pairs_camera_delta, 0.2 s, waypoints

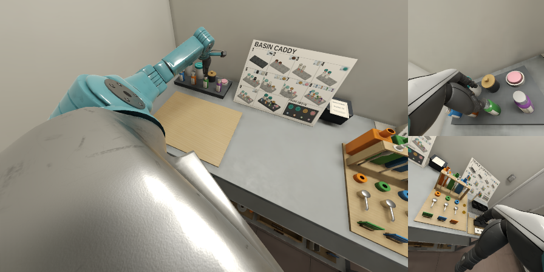R 546 298 128, 0 57 82, 83 -47 32, 96, tips 15 -12 123, 21 106 124, 4 106 125. L 12 -352 751, 2 55 84, 3 84 -55, 24, tips 15 -37 124, 21 -95 127, 4 -56 125. Base. Camera 537, 0 -57 -82

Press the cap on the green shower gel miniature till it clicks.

R: position x=+0 y=+0 z=+0 | L: position x=+1 y=+1 z=+1 rotation rx=-0.1 ry=+0.1 rz=+0.0 grip=-5 thumb thumb_x=+1 thumb_y=-8 thumb_z=-3 index index_x=+0 index_y=-2 index_z=-1 middle middle_x=+0 middle_y=+3 middle_z=-2 | base forward=+0 left=+0 turn_left=+0.0
